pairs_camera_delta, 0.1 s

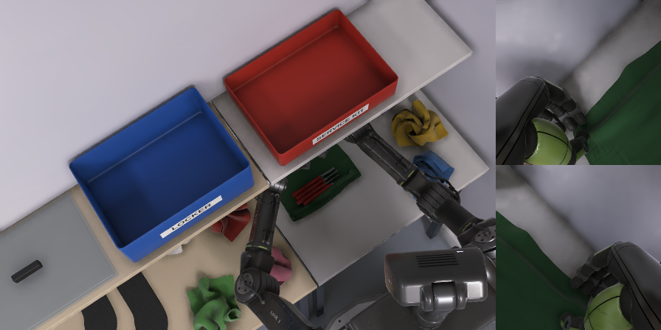R 219 -85 2083, 10 37 93, -69 -65 33, 32, tips 15 23 124, 21 69 125, 4 70 125, -12 71 122, -28 73 110. L 57 24 2058, 10 38 92, 39 84 -39, 8, tips 17 -44 119, 21 -67 124, 4 -66 124, -13 -69 122, -28 -71 110. Base. Camera 1932, -10 -37 -92

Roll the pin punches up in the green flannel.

R: position x=+0 y=+1 z=+2 rotation rx=-0.1 ry=+0.1 rz=+0.0 grip=+1 thumb thumb_x=+0 thumb_y=+0 thumb_z=+0 index index_x=+1 index_y=+2 index_z=+0 middle middle_x=+0 middle_y=+0 middle_z=+0 ring ring_x=+0 ring_y=+0 ring_z=+0 little little_x=-1 little_y=-1 little_z=+0 | L: position x=+0 y=+0 z=+0 grip=+26 thumb thumb_x=-2 thumb_y=+21 thumb_z=+5 index index_x=+0 index_y=-3 index_z=+2 middle middle_x=+0 middle_y=-6 middle_z=+3 ring ring_x=+0 ring_y=-1 ring_z=+0 little little_x=+0 little_y=-1 little_z=+0 | base forward=+0 left=+0 turn_left=+0.0
